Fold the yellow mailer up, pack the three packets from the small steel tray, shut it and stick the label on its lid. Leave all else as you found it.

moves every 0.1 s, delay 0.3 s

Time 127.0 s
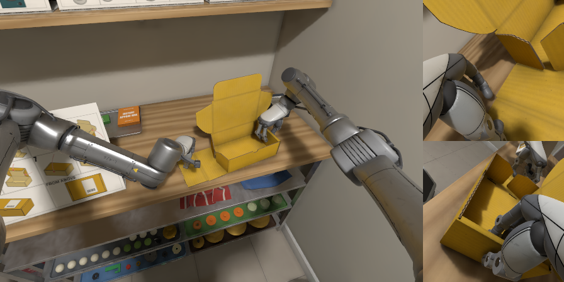C544 R560635394500600501406500466003t517538633i526557634m506559633r489548560e590581319 L482643371504598519483519403021t516475622i517421623m507453580r489457571e397559323 E505544

Rt498536482i497485492 L500483499t500499499
Rt498535483i497483492 Lt501496498
Rt498535482 Lt501496499
Rt498535483
Rt498535483i496484493
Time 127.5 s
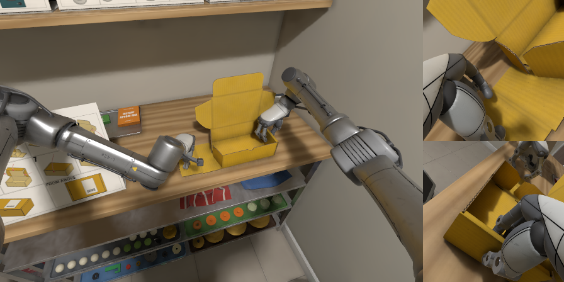C544 R560635394500600500406500467003t517539633i525559634m505559633r489547560e590581319 L483637368502598519486519403028t514481623i517421623m507453580r489457571e397556324 E505544

Rt498535483 Lt500499500
Rt498535483 L501498498
Rt498535482m501486491
Rt498535482 L501499499
Rt498535482m499486492
Rt498536482i495485493m496488494
Rt499531486i495487494m496489494
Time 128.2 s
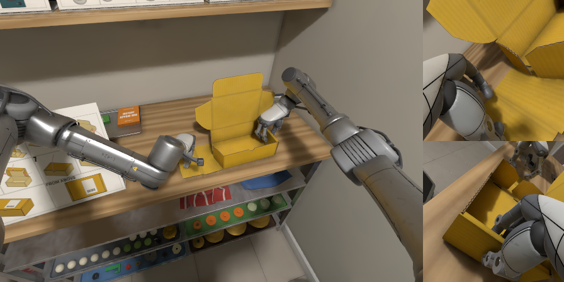C544 R560635394499600500406500467003t517539633i527558634m507559632r489547560e590581319 L483637368502598519486519403024t515477622i517421623m507453580r489457571e397556324 E505544

Rt498513496i498495498m498496498
Rt500499500i501500500m501500500
Ri501500500
R500498498i501500500
R500497498m501500499
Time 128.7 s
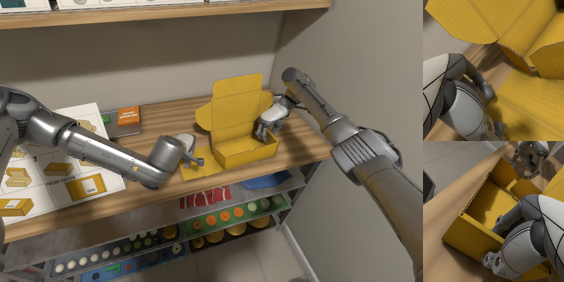C544 R560635394500600500406500467005t517538634i526559634m508559633r489547560e590581319 L483637368502598519486519403024t515477622i517421623m507453580r489457571e397556324 E505544

Rt500500499i501501499m501502499
R500496497t499496500i500507500m501506500r500500501
R500495497t499494500i501511500m499509502r500498505
R500488498t499496501i498509501r500497507
R500479498i498504501m498503502r500497507
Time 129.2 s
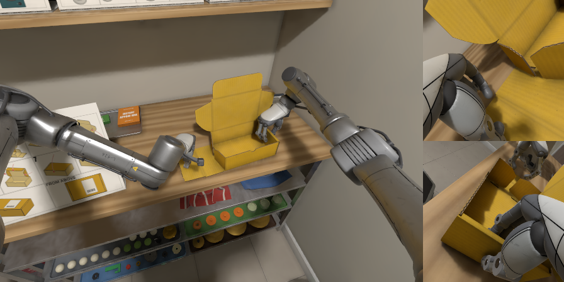C544 R560635394499600500406499467009t516536633i528560634m510561632r489547560e590581319 L483637368502598519486519403024t515477622i517421623m507453580r489457571e397556324 E505544

R500467498m497501501r500499505
R500461497t500499500i499501500m498502501r500500504
R496470496500504500500t499496500i500505500m499505500 L497499497500506500500e495497497
R491486494499509500500t499492500i500508500m500509500 L494500495500513500500
R488497493499511500500t498490500i500510500m500510500 L491501494500518499500
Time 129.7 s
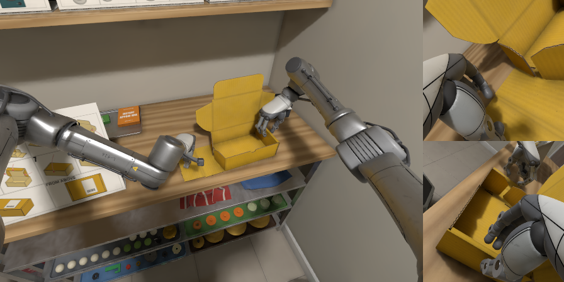C544 R560624394500600500406500467022t515531634i526570635m508569635r489544569e592579319 L483637368502598519486519403024t515477622i517421623m507453580r489457571e397556324 E505544

R487499492500512501500t498489499i500511500m500511500 L490501494500519499500e479492486
R487499492500512501500t498489499i500511500m500511500 L489501494500519500500e480492486
R488500493500512501500t498490500i500510500m500510500 L490501493500518500500e483494487
R489502494500511500500 L490502493500518499500e484495488
R489504494500511500500 L490501494500518499500e486495489
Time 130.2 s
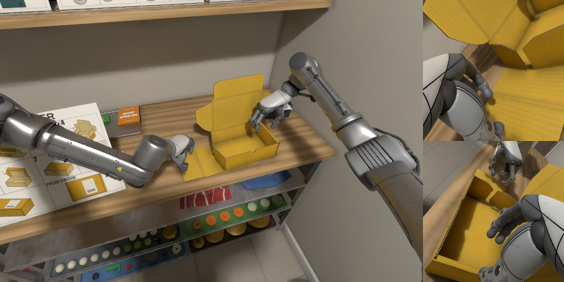C544 R555619391500600500401500483048t513518634i526583635m507583635r489544571e597582316 L480638366507598518462519410024t515477622i517421623m507453580r489457571e390554319 E505544

R490506494500512500500 L491501494500519500500e487498489
R490505495501512501500 L491500494500518500500e489498491
R491508494501512501500 L493500495499512500500
R491509494500511500500 L497499498499505499500
R494521496500507500500
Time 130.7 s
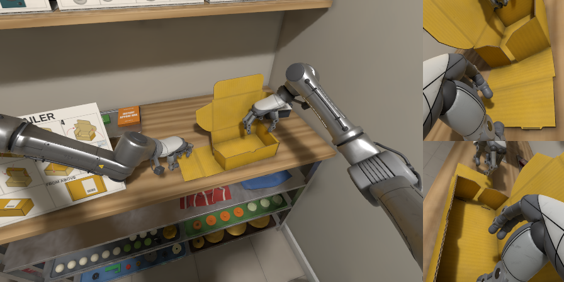C544 R549621389500600500400500505065t512510634i526591635m507591635r489544571e601590311 L475639363512598515434519427024t515477622i517421623m507453580r489457571e381550312 E505544

R498535498500503500500 L501499499500500500500
R500540498
R501537498
R501530499
R501526499
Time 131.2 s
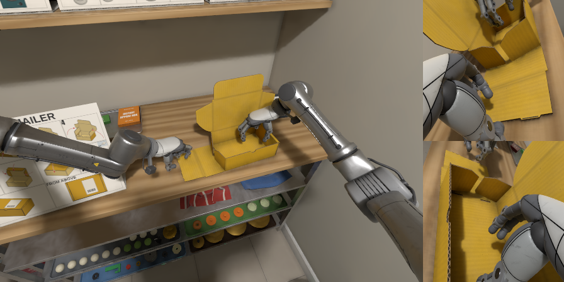C544 R546633387500600500402500518065t512510634i526591635m507591635r489544571e601599307 L474639362514598513429519432024t515477622i517421623m507453580r489457571e379550310 E505544

R500517498
R501517498m499502501 L501501501
Ri500501501
Rt500503500i500502501
Rm500503501
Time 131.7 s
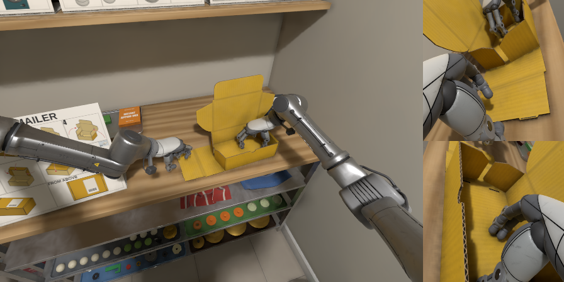C544 R546642389500600501402500518066t512508634i525590635m507590635r489544571e599603306 L474639363514598514429520432024t515477622i517421623m507453580r489457571e380550312 E505544

Rt501504500m500504501
Ri501503501 L501500501
R502517498t501505501 L501500502
Rm500504502
L501500502
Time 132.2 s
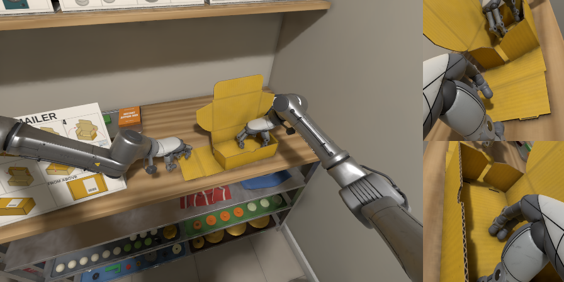C544 R545642389499600501402499518066t512508633i525590635m507590635r489544571e599603307 L474639364514598513429519432024t515477622i517421623m507453580r489457571e380550312 E505544

Ri500503500m499504501
Rt501505500
L501502501
L502508503500501500500
Rt501505501 L503513505
L503514504
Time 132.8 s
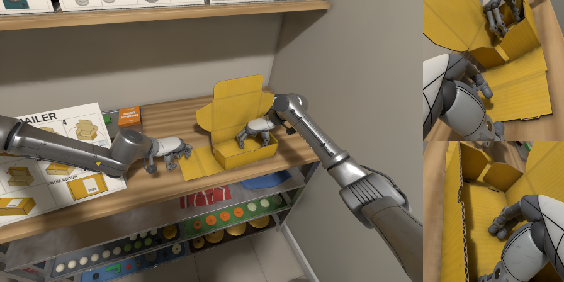C544 R546641389499600501402499518066t512509634i526591635m507591635r489544571e599603307 L474639364514598513429519432024t515477622i517421623m507453580r489457571e380550312 E505544

L504509503
Rt501506501 L505504503
Rm500504502 L508501503
Rt501506500i501503500 L509501503
L508501503
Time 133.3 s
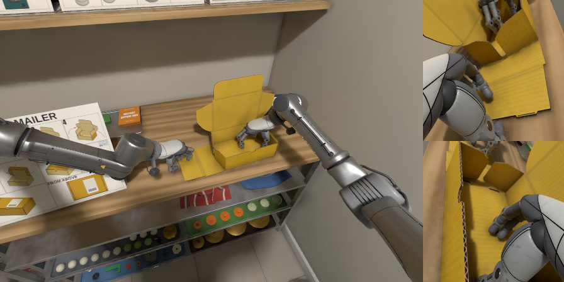C544 R546641389500600501402500518066t512509634i525591635m507591635r489544571e599603307 L475644366514598513428519433024t515477622i517421623m507453580r489457571e381555313 E505544

Rt500504500i500500501m500500501
Rt500508500i500497500m500497500r500500498 L503501502
Rt500510500i500496500m500496500r500500497 L503499502t501497500
Rt500509500r500500497 L503497502t501496500
Rt500508500i500498500m500498500r500500497 L503495502
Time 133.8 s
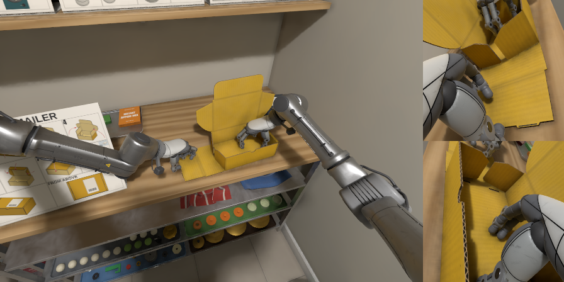C544 R546641389500600501402500518066t512509634i526591635m507591635r489544571e599603307 L478644367514598513428519433026t515480622i517421623m507453580r489457571e383555315 E505544

Rt500506500i500499500m500499500r500500497 L503493501t501494499
Rt500505500m500500501r500500497 L503491501
Ri500500501r500501499 L504489502t501493499
Rt500504500i500501501m500501501 L505486502t502492499
Rr500500502 L506483502
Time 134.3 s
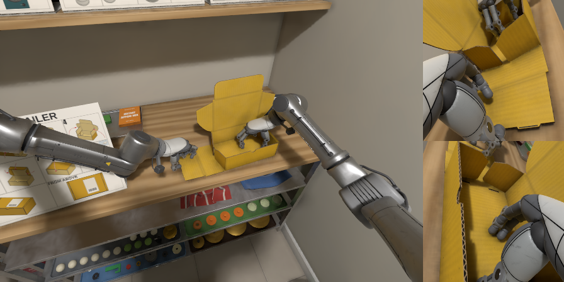C544 R546642389500600501402500518066t512508634i526590635m507590635r489544567e599603307 L479642367514598513428519433027t514481623i517421623m507453580r489457571e384554315 E505544

Rr500499502 L507481503t502491498
Rr500499502 L508479504
Rr500500502 L510478504t502491499
L513478505e511476507
L515477506e514477508
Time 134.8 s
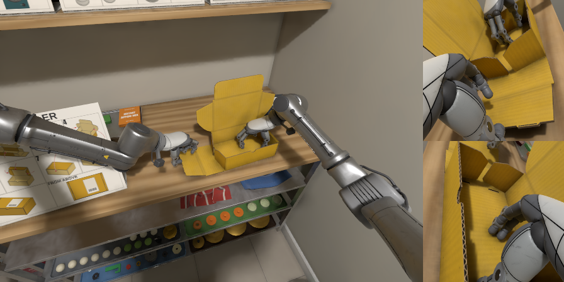C544 R546642389499600501402499518066t512508633i526590635m507590635r489544567e599603306 L480635367514598513428519433026t515479622i517421623m507453580r489457571e385547316 E505544

Rm500501500r500500501 L517478507e514478508
Rt500503500i500501500 L518479507
L520481508t501497499
Rm500501501 L522483508t500498499
R502517498 L523485509t500499500
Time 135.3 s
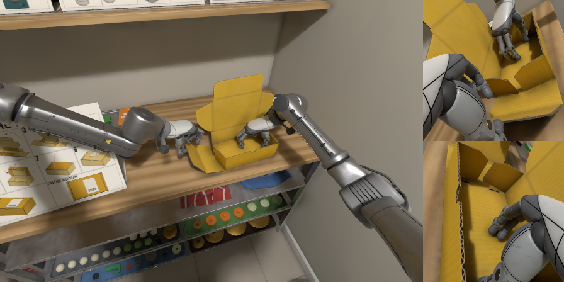C544 R546642389499600501402499518066t512508633i526590635m507590635r489544569e599603306 L486623369514598513428519433021t516474622i517421623m507453580r489457571e389536319 E505544

L524487509t500500501
L524489509t500501500
L525492510t500501500
L525495510t500501500
L526498510t500501500
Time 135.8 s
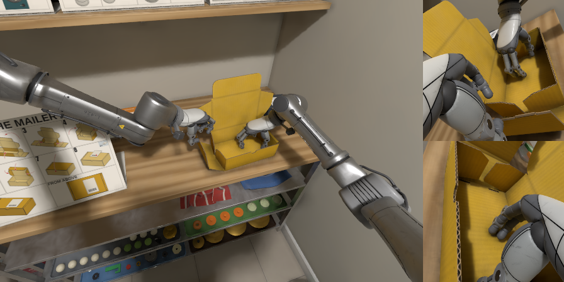C544 R545642389499600501402499518066t512508633i526590635m507590634r489544569e599603306 L496615373514598513428519433020t516474622i517421623m507453580r489457571e399528324 E505544

L526500510
L526501510e525499510
L519493507
L501474501
L485464493t500500501
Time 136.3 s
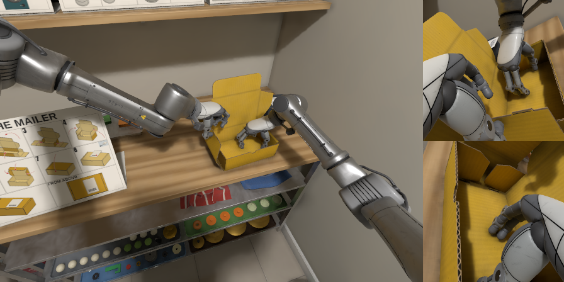C544 R545642389499600501402499518066t512508633i526590635m507590634r489544569e599603306 L509612378514598513428519433023t515477622i517421623m507453580r489457571e410526329 E505544

L478479483499498501500
L479502478497496502500t500501500
L484516480494493503500
L488523482492491504500
L489524483492489505500e510495503
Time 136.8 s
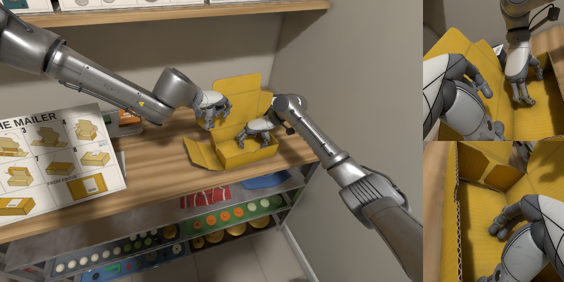C544 R545642389499600501402499518066t512508633i526590635m507590634r489544569e599603306 L508602376514598513429519432023t515477623i517421623m507453580r489457571e410516326 E505544

L491520485493491505500e511495503
L495511492496495503500e507497502
L499504498
hold
hold
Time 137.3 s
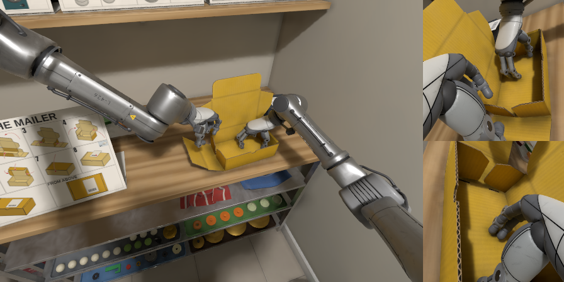C544 R545642389499600501402499518066t512508633i526590635m507590634r489544569e599603306 L501612366506600503440506421024t515478622i517421623m507453580r489457571e410515326 E505544

hold
hold
L501501501
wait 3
Le493512501
L501501501e483526501
Le478536501
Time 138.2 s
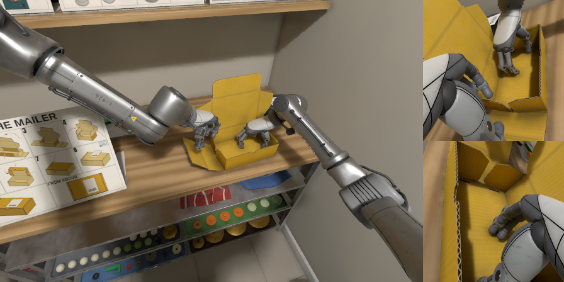C544 R545642389499600501402499518066t512508633i526590635m507590634r489544569e599603306 L500613365505600502441505420024t515478622i517421623m507453580r489457571e411515326 E505544

Le480542501
Le481544500
Le484546499
Le487546498
Le488549497
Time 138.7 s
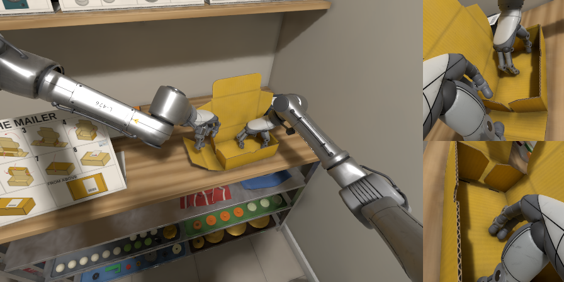C544 R545642389499600501402499518066t512508633i526590635m507590634r489544569e599603306 L500612365505600502441505420024t515478622i517421623m507453580r489457571e403527326 E505544

Le493553496
Le494554494
Le499555493
L501501501e504556492
Le509557491
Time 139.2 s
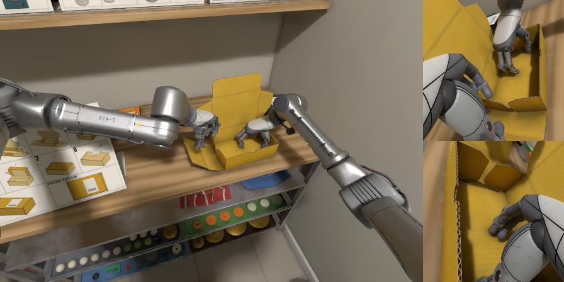C544 R545642389499600501402499518066t512508633i526590635m507590634r489544569e599603306 L500612365505600502441505420024t515478622i517421623m507453580r489457571e396552325 E505544

L501501501e511546492
Le506525495
hold
hold
hold
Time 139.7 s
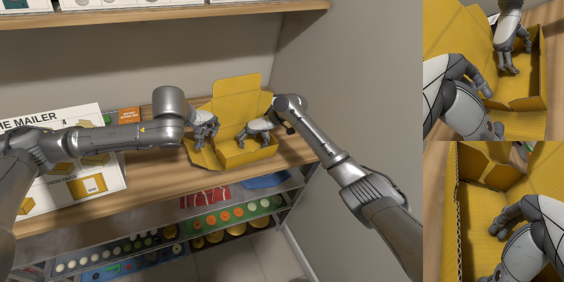C544 R545642389499600501402499518066t512508633i526590635m507590634r489544569e599603306 L500612365506600502441505420024t515478622i517421623m507453580r489457571e398579320 E505544

L501500501t500501502i500497503m500500502
Lt498508508i501488510m499497519
Lt496521512i504476512m499480541
Lt495527509i506475508m500454549
Lt496523502i504483501m501444533
Li505492499m501459513
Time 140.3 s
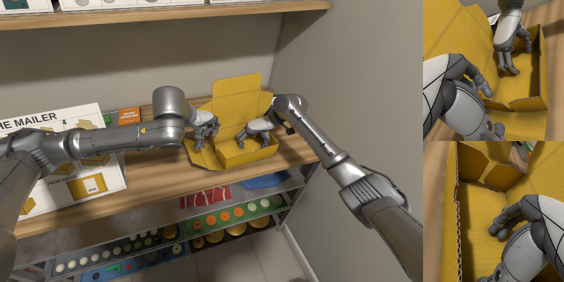C544 R545642389499600501402499518066t512508633i526590635m507590634r489544569e599603306 L500613365505600502441505420029t514480625i517416628m506453586r489457571e398581320 E505544

Lm501476501
hold
L500500500t500498500i501502500m500500499
L491499496500499500500t501494501i500505501m500507500
L479497490t501491501i500508500m500511500
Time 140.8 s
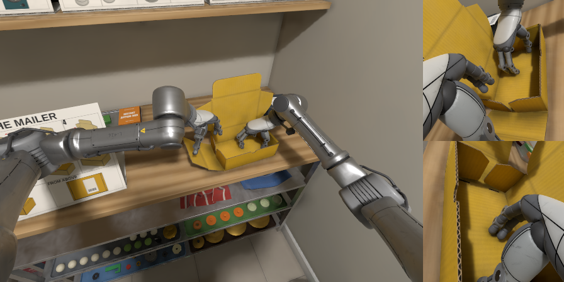C544 R545642389499600501402499518066t512508633i526590635m507590634r489544569e599603306 L500613365505600502441505420102t509509633i525388635m506392636r489457571e398581320 E505544

L472495486500498499500t502490500i500510500m500511500
L470495485500498498500t502490500i500510500m500511500
L471496487500498498500t502490500i500510500m500511500
L471498488500498499500t502490500i500510500m500505500
L472503490t501496500i500504500m500505500
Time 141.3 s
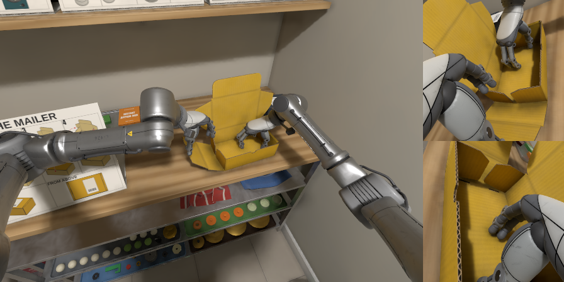C544 R545642389499600501402499518066t512508633i526590635m507590634r489544569e599603306 L493611361506600503442506419085t510500634i525398636m507400635r489457571e391580315 E505544

L472509492t501497500i500504500
L476514496t500497500i500502500m500503500
L480517498t500501500i500500499m500501500
L487520500500500500500t500499500i500501500m500501500
L494521500m500499500
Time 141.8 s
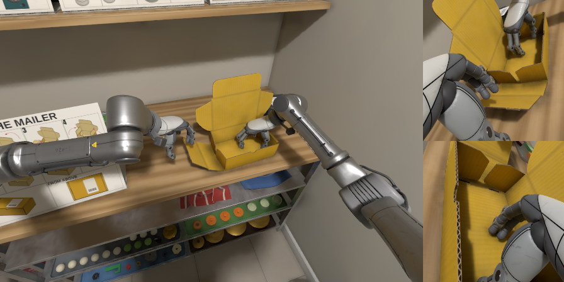C544 R545642389499600501402499518066t512508633i526590635m507590634r489544569e599603306 L477611355508600504444508417063t512489634i525409636m507411635r489457571e377578303 E505544

L499522500
L501521500
L501514501
L501506501
hold
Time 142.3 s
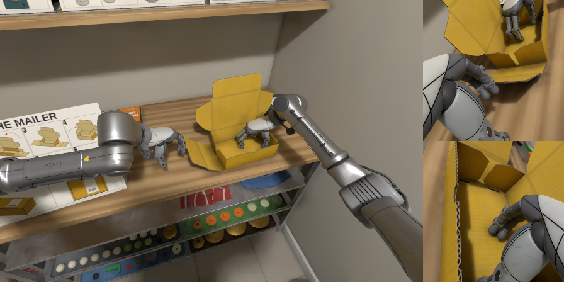C544 R546642389499600501402499518066t512508633i526590635m507590634r489544569e599603307 L471621354508600504444508417060t512487634i525411636m507411635r489457571e372582295 E505544

hold
L513495505500500499500m500501500
L524489510501501498500
L530487512501502497500
L530488512501503497500
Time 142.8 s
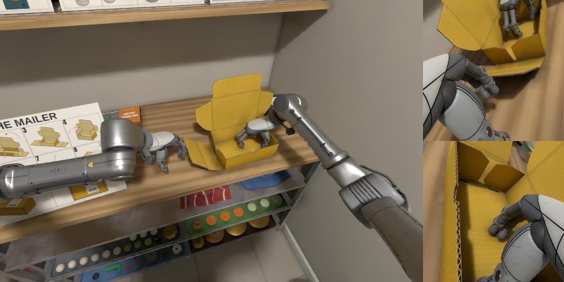C544 R545642389499600501402499518066t512508633i526590635m507590634r489544569e599603307 L471625354508600504444508417060t512487634i525411636m507411635r489457571e372584294 E505544

L529489513502506497500i501497500
L528490514503509497500
L529492515504512496500i501497500e513495516
L529494515504514496500i501498500e513495515
L529497516504514496500e515498515
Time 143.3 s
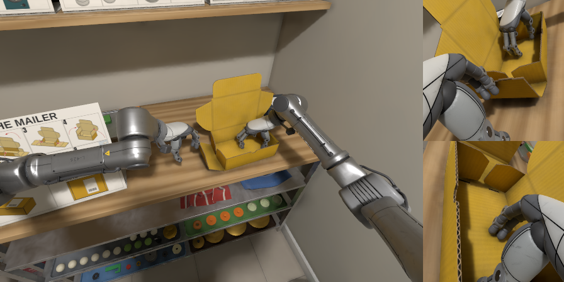C544 R546642389499600501402499518066t512507633i526590635m507590634r489544569e599603307 L484618360514599506441513420058t512487634i525413636m507412635r489457571e381586304 E505544

L529500516504513496500e518501515
L529503516505512497500e519502514
L529505516505511497500e519501514
L527510515505512496500e518502512
L523517514506513495500i500499500
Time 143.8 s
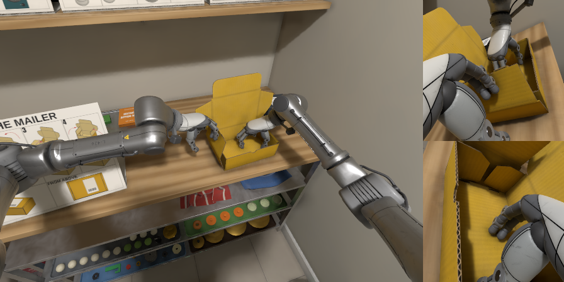C544 R545641389499600501402499518066t512508633i526590635m507590634r489544569e599603307 L499615368522597508425522437059t512487634i526411636m507412635r489457571e389584312 E505544

L517522512506512496500
L512525509505509496500t500498500i500501500m500502500
L507522506503506498500t500496500i500502500m500501500
L504516503501504500500t501487499i499508500m500504500r500500498
L502511502500503503500t502474495i499514498m500511497r500500497
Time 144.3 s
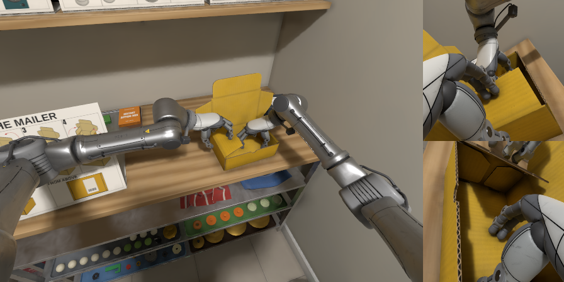C544 R545642389499600501402499518066t512508633i526590635m507590634r489544569e599603306 L511622375531594512415533458058t512487634i526412635m507412635r489457571e398585318 E505544

L501509501499502505500t502471493i499516497m500515496r500500497
L501508501498501507500t502471492i499514497m500514496r500500497
L503508501497500508500t501478494i499507499m500505500r500500497
L504508501496500509500t501477494i499508499m500506500r500500497
L504508501496500509500t500478494r500500497
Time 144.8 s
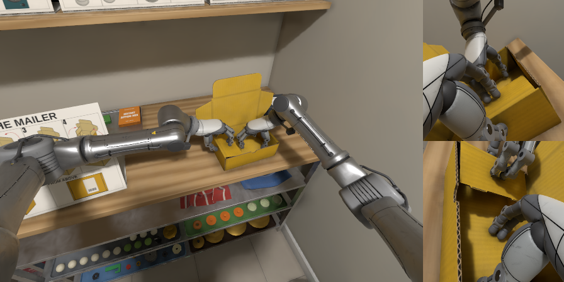C544 R546642389499600501402499518066t512507633i526590635m507590634r489544569e599603307 L513629376530595512412533466035t515475633i525424634m507423633r489457569e400585319 E505544

L504509501496500508500t500479494i500507498m500506499r500499497
L504509501497500508500t500479493i500507498
L504508501497500508500t499479493r500499499
L504508501496500508500t499479493i499506499r500498499
L503508500495500511500t500474492i499511498m499508499
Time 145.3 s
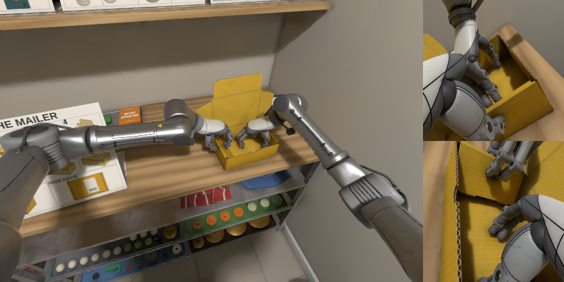C544 R546642389499600501402499518066t512507633i525590635m507589634r489544569e599603307 L512631377516598506408517464020t516467631i525431633m507430632r489456564e404580324 E505544

L503508500495500514500t500474491
L503507500494500515500t500473490i499512497m499509498r500500499
L502508500494500515500t500470487i498513496m500510497
L501509499495500513500t501467486i498513496m500511497
L499510499495499512500t501465484m500511497
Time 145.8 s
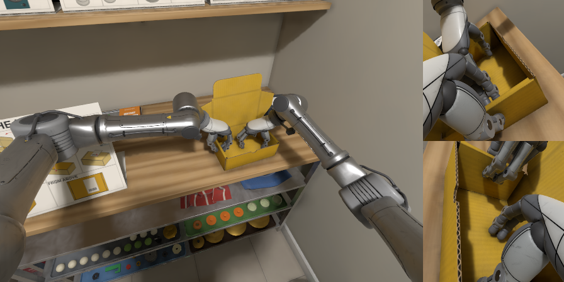C544 R546642389499600501402499518066t512507633i525590635m507590634r489544569e599603307 L511632376499600500407499464013t516463632i525435633m506434632r489454562e411574329 E505544

L499511499495499511500t504464483i498514495m500514495
L498512499496500510500t504463483r500499499
L498512498496500510500t504463482
L497512498496500509500t505462482
L495511498499500501500t505461482m499513495
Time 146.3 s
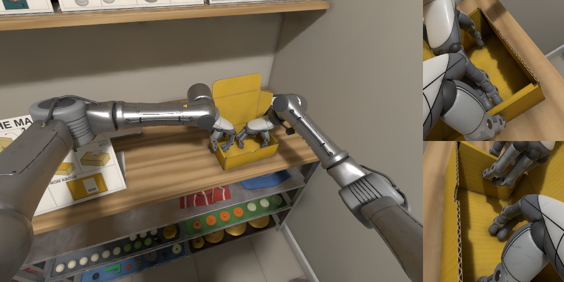C544 R545642389499600501402499518066t512508633i526591635m507591635r489544569e598603307 L511632376480598492409478464014t516466633i524436633m506435632r489454561e420567334 E505544

L493510497503500492500t505461482
L491508497505500488500t505461482e472515489
L492508497505501486500t505462482e469515486
L494507497505501485500t504464483i499514495
L495507498505500485500t504465483m499514494
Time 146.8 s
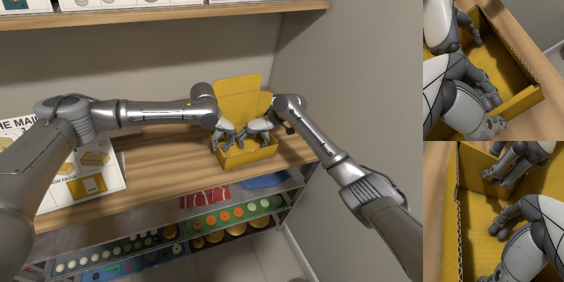C544 R545642389499600501402499518066t512508633i526591635m507591635r489544569e598603307 L511632376480598492409479464014t516467634i524437633m507435632r489453560e419568334 E505544

L496506498505500485500t504467484i498516494m499515493
L496505498505500485500t503468485i497517493
L498505498503500490500t503469485i497518492
Lt503470486i498519492m499516492
Lt503471487i498520492
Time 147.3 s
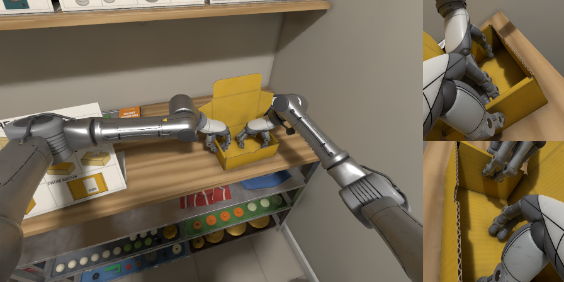C544 R545642389499600501402499518066t512508633i526590635m507590635r489544569e599603307 L510632376508600503407509464011t517461632i525434634m507434634r489453560e405576326 E505544

Lt503472487m499517491
L502504499499499501500t503472487
L503505500497499507500t503472487
L504506500495500513500t503472487
L505508501493500517500t503471487
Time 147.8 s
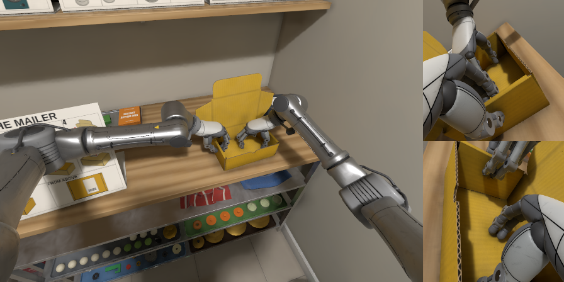C544 R545642389499600501402499518066t512508633i526590635m507590634r489544569e599603306 L509632375517598507408518465010t517460631i525433635m508433634r489453560e401580322 E505544

L504509501493500518500t503470486
L503510500493500518500t503468485i498518493m498515493
L502512500492500519500t504467484i498516493
L502513500492500519500t504465483i498515494m498514495
L500514500493500517500t504464483
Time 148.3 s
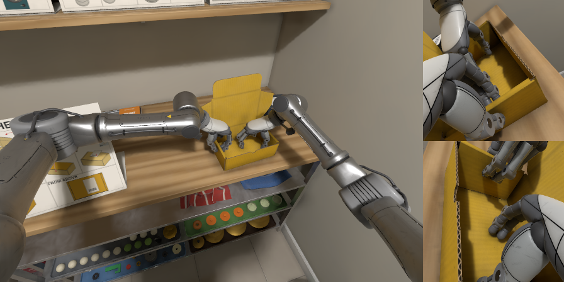C544 R545642389499600501402499518066t512508633i526590635m507590635r489544569e598603307 L510632376497600499407497464012t516463633i525435634m508434633r489453560e411572330 E505544

L496512499498500505500t505462482i498513496
L493510498503500493500t505460482i498512496m499511497
L491508497505500486500t505460482
L491508497505500485500t505461482e469517486
L493507498505500484500t504463482i498513495m500512495
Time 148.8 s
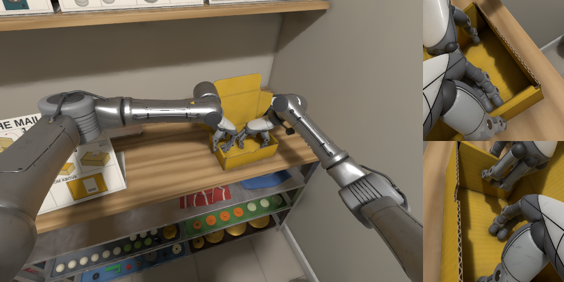C544 R545642389499600501402499518066t512509633i526591635m507591635r489544569e598603307 L511633376475596490410474465014t516468634i525438632m506437630r489453560e422566335 E505544

L494506498506500484500t504465482
L495505498506499483500t504466484
L496504498505499484500t503468485i498517493m499515493
L498503499503500490500t503470485i498519492
L500503499501500496500t503471486i497519492m499517492
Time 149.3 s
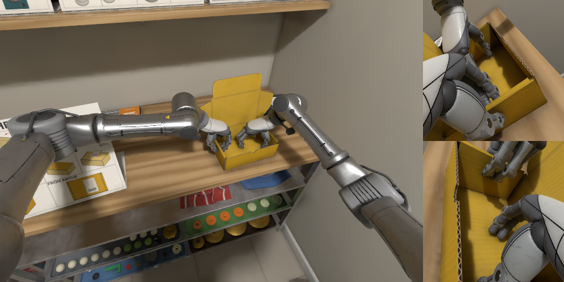C544 R545642389499600501402499518066t512508633i526590635m507590634r489544569e599603307 L510632376505600502407505464011t517462632i525435634m507434633r489453560e407574327 E505544

Lt503472487m499517491
Lt503472487
L502503500499500501500t503472487
L503504500497500507500t503472487
L504505501495500514500t503472487
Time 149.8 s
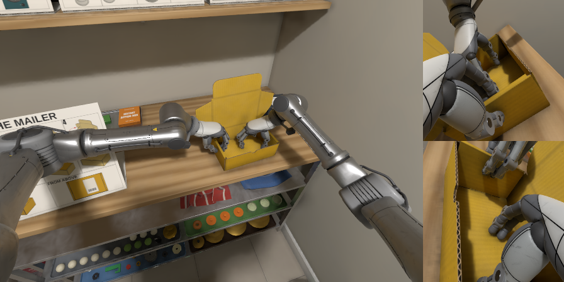C544 R545642389499600501402499518066t512508633i526590635m507590634r489544569e599603306 L509632375520598508409521465009t517460631i525434635m508434634r489453560e400580321 E505544

L505506501493500518500t503472487
L505508501492499519500t503471486
L504510501492499519500t503470486m498515493
L503511501492500519500t504468485i498516494m498514494
L502513501492500520500t504466484i498514495
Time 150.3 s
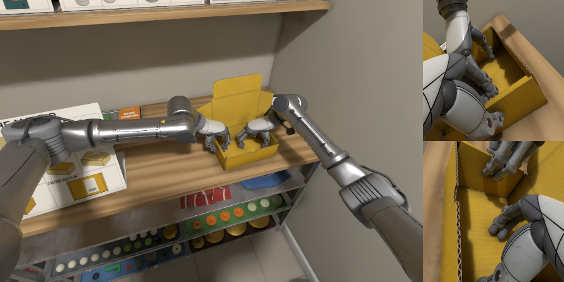C544 R545642389499600501402499518066t512508633i526590635m507590634r489544569e599603307 L510632376504600502407505464010t517461632i525435634m508435633r489453560e407574327 E505544

L500513501493499518500t504464482m499512496
L497512499498499506500t504463482
L494509498503500493500t505462482
L491508498505500486500t505462482i499511496m500510498e469515488
L492507498506500484500t504463482
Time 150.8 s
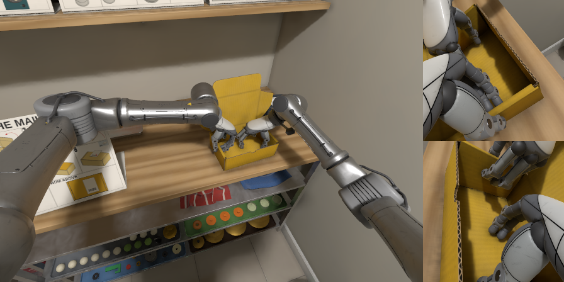C544 R545642389499600501402499518066t512508633i526591635m507591635r489544569e598603307 L511633376475596490410473465012t516467634i524439633m506438630r489453560e423565336 E505544

L494506498506500483500t504464483m499511496
L495505498506500483500t504465483
L495504498506500483500t504467484i498514494
L496503499505499484500t503468485i498516493m499513494
L498503499503499490500t503470486m500514493
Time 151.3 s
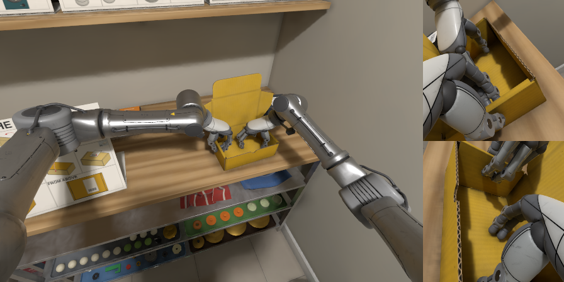C544 R545642389499600501402499518066t512508633i526591635m507590635r489544569e598603307 L510632376498600500407498464010t517463632i525437634m507437632r489453560e410572329 E505544

L500503500501500496500t503471486
L502502500500500499500t502473487
Lt502474487
Lt502471487i496518493m498516493
L503502500499500501500t502474489i496517494m498515494
